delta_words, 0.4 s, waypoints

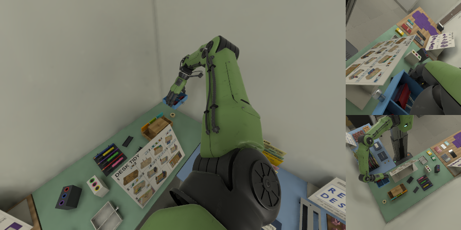R 28 457 582, -6 99 16, -63 9 -77, 96, tips 17 -25 116, 22 116 117, 5 115 120, -11 115 118. Base. Head -49 46. Camera 856, 0 72 70, 100 0 0

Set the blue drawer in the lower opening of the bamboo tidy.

R down 50 tipaway 0t493506501i500484505m500488502r501487504 B500500500
